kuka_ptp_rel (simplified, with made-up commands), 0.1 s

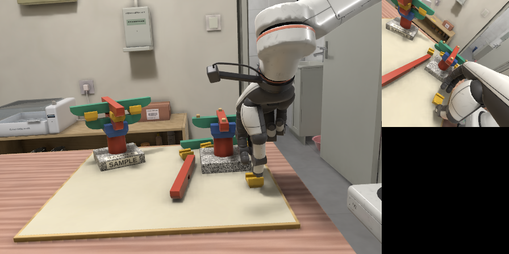R joints -30 4 106 -67 109 89, 488 102 67, 0 0 -100, 4 -100 0, 46, tips 21 32 177, 34 100 178, 9 100 178, -14 57 94, -30 55 85. Torso joints 383. Base. Camera 611 768 324, 1 -97 -25, -100 1 -6

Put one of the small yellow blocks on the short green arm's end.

PTP_REL {A1 -0.02, A2 0.28, A3 0.73, A4 0.58, A5 -1.18, A6 1.14}
GRIP(46.2)
